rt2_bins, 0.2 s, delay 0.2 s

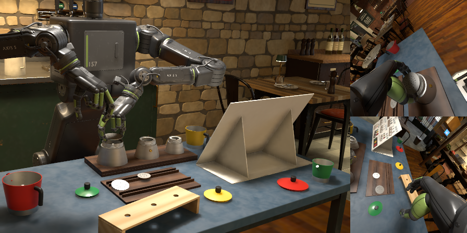R 474 -246 253, 0 0 -100, 64 77 0, 55, tips 15 11 125, 24 82 125, 7 82 125, -10 40 66, -22 39 60. L 275 -61 114, 1 -2 -100, -18 98 -2, 63, tips 15 -8 124, 24 -86 125, 6 -86 125, -10 -40 63, -21 -39 57. Base. Camera 1501 -795 567, -75 61 -26, 62 78 6

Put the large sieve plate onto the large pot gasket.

0 128 128 128 128 128 128 108 128 128 128 128 128 128 128 128 128 128 128 128 128 128 128 127 128 126 128 127 128 128 128 128 128 128 128 128 128 128 128 128 128 128 128 128 128 128 128 128
